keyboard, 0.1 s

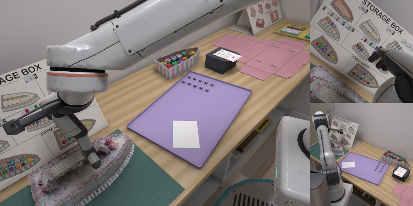R -232 414 363, -1 100 0, -68 0 73, 136, tips 21 -48 152, 32 181 151, 0 181 153, -19 182 148, -42 174 123. Base. Camera 570, -3 64 77, 100 5 0

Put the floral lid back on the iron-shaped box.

> a1 f14 thumb -1 3 3 index 0 -3 3 middle -1 -4 3 ring 0 -4 3 little 1 -4 5
